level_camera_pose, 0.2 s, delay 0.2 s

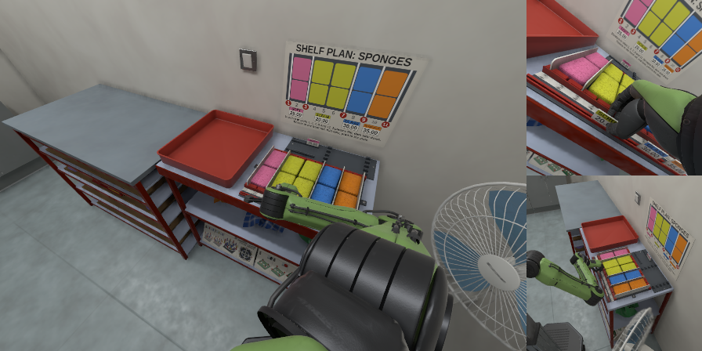R 71 602 442, 6 99 13, 42 -15 90, 12, tips 15 33 124, 24 60 125, 6 61 125, -10 41 63. Base. Head -49 46. Camera 641, 0 72 70, 100 0 0
R518651360506599513542485590012t500500500i500500500m500500500r500500500 B500500500 E500500

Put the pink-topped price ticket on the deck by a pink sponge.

R518641360510598518542479589013r500500502
